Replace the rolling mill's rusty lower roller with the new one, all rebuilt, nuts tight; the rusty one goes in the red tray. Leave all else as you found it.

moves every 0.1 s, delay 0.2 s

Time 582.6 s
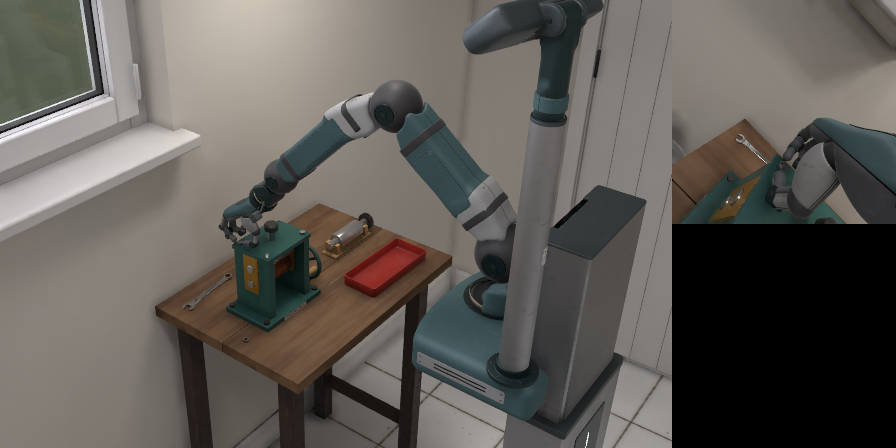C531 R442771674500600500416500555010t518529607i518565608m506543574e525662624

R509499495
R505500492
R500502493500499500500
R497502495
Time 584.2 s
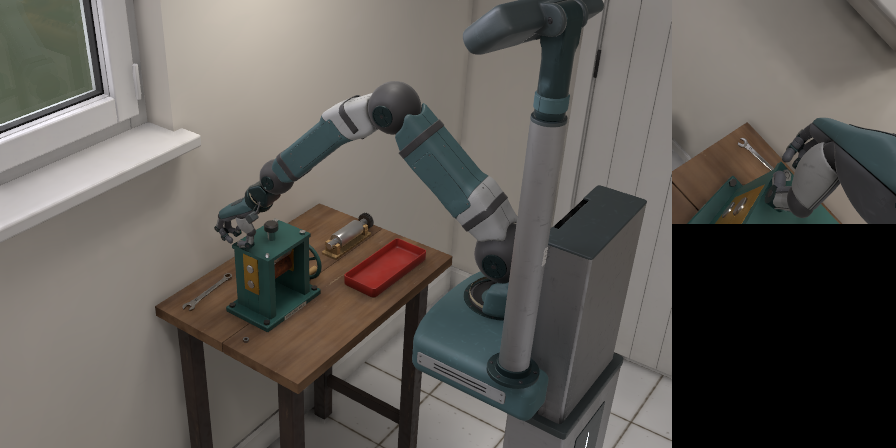C531 R439771673500600500415500553009t518529607i518562607m506543574e524663623

R503502506500501500500t497502499
R503502506t495502499
R503501507500501500500
R502502509500501500500
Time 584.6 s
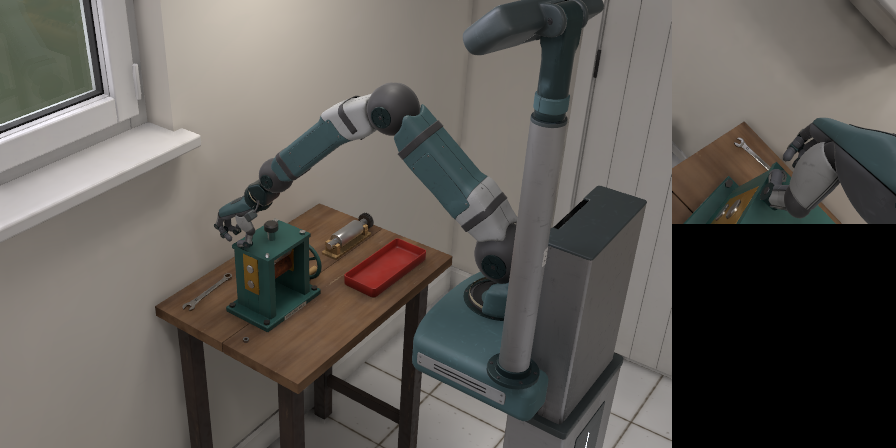C531 R439771674500600500416500555011t523528607i518564608m506543574e524664624

R501502510t490504498
R500501510500501500500t491505498
R500499506t493506497
R510499494t499502499
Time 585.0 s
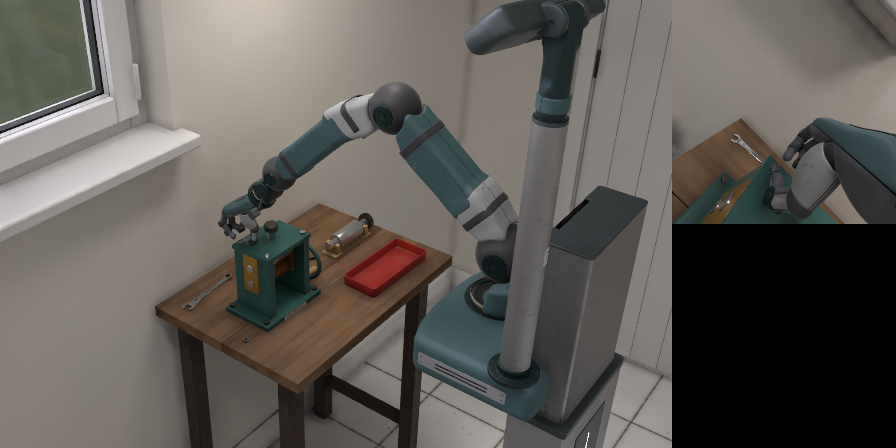C531 R441771677500600500417500556012t517527608i518565608m506543574e524664625

R518499486t502499500
R513500487t504498501
R503502491500499500500
R497502495
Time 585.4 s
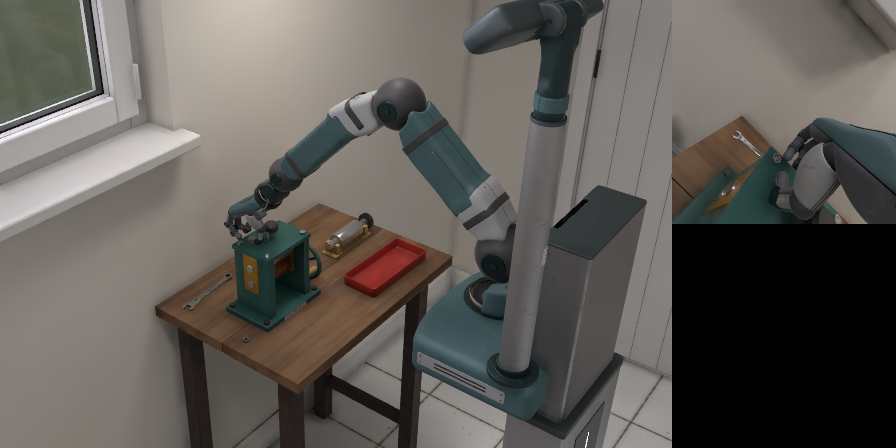C531 R446771675500600500417500556008t515531606i518565608m506543574e526661624

R495502495
R496502494500499499500
R497502493500498499500i500497499
R499501493i501496499
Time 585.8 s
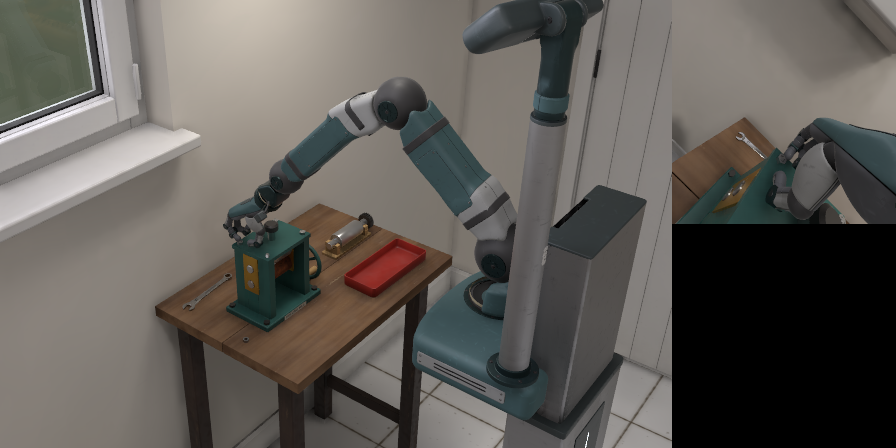C531 R444771673500600500417500556011t517530606i517567608m506543574e527661623

R501501493500499500500
R501500493500499500500i501494499
R498499495i501493498
R490499503i501492497
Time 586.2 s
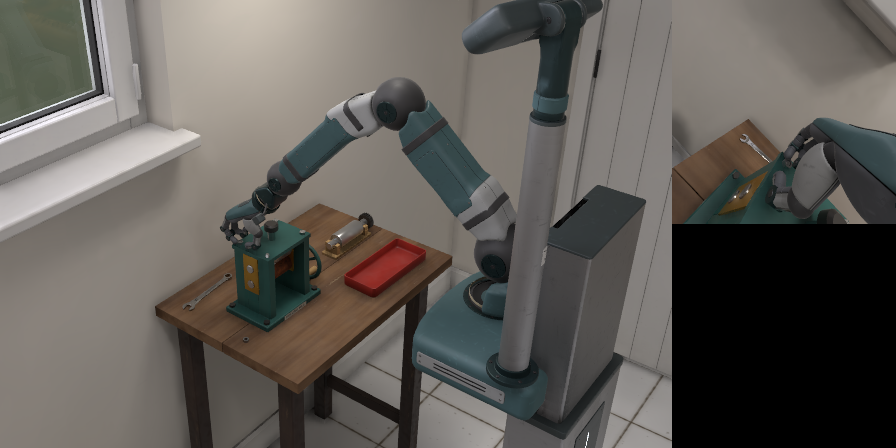C531 R444771671500600500416500554012t518529607i517569609m506543574e526661622

R483500512
R487502513i499500500
R497502509500501500500i499503501
R503501506
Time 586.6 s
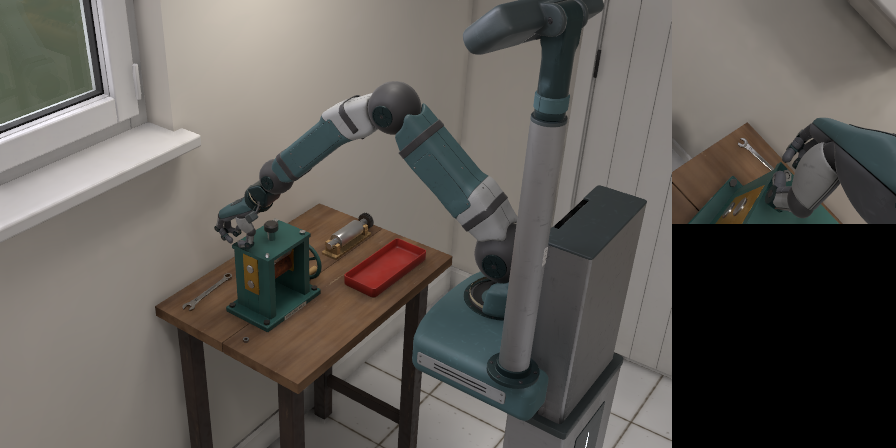C531 R439771673500600500416500554008t518529607i518561606m506543574e524663623

R503501506
R503502506500501500500t495502499
R503502507
R502502509500501500500
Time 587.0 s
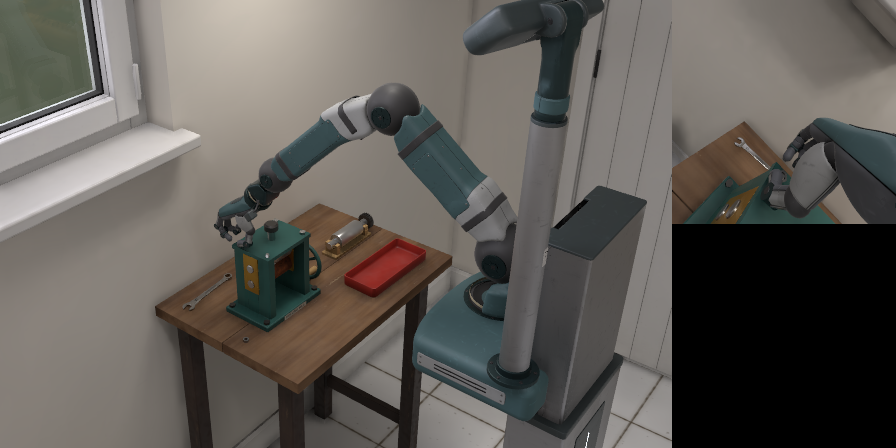C531 R439771674500600500416500554011t523528607i518564607m506543574e524664624

R501502510t490503499
R500501510500501501500t489505498
R500499506500501501500t493505497
R510498494t499502499
